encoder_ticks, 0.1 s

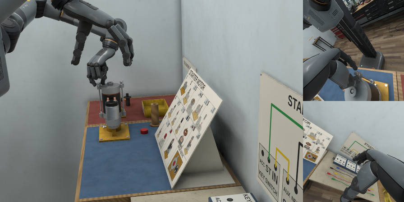R joints 57 79 -17 111 -102 96 -141, 502 -219 1285, 0 0 -100, 100 0 0, 96, tips 17 -13 122, 29 106 123, 6 107 125, -18 107 121. L joints 58 109 -82 97 -46 91 43, 356 413 1063, 1 0 -100, 63 77 1, 7, tips 16 -30 123, 25 -63 124, 6 -44 66, -13 -42 58. Torso joints 736. Base. Camera 675 -1080 1461, -7 95 -31, 100 6 -5
2693,2949,1858,3309,892,3141,448,96,17,-13,122,29,106,123,6,107,125,-18,107,121,2706,3288,1116,3155,1522,3083,2536,7,16,-30,123,25,-63,124,6,-44,66,-13,-42,58,736,0,0,2048

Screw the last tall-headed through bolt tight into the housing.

2692,2949,1859,3310,893,3141,448,96,17,-13,122,29,106,124,6,107,125,-18,107,121,2667,3372,1091,3204,1644,2934,2675,9,16,-29,123,25,-63,125,6,-44,72,-13,-40,65,736,0,0,2048
